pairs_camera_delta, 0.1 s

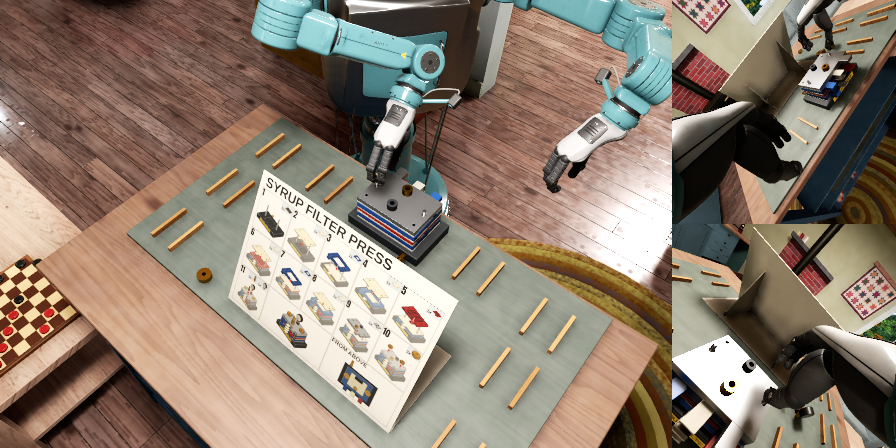R 99 -106 1142, -12 75 65, -54 50 -68, 44, tips 15 17 124, 24 75 125, 6 76 125. L 426 -87 1063, 3 61 79, 87 -41 28, 34, tips 15 -22 124, 21 -71 125, 4 -71 125. Base. Camera 1012, -3 -61 -79

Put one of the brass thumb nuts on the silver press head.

R: position x=-64 y=-6 z=+4 rotation rx=+1.7 ry=-4.0 rz=-7.5 grip=+1 thumb thumb_x=+0 thumb_y=+0 thumb_z=+0 index index_x=+0 index_y=+1 index_z=+0 middle middle_x=+0 middle_y=+1 middle_z=+0 | L: position x=+0 y=+0 z=+0 rotation rx=+0.0 ry=+0.0 rz=+0.0 grip=+1 thumb thumb_x=+0 thumb_y=+0 thumb_z=+0 index index_x=+0 index_y=+0 index_z=+0 middle middle_x=+0 middle_y=+0 middle_z=+0
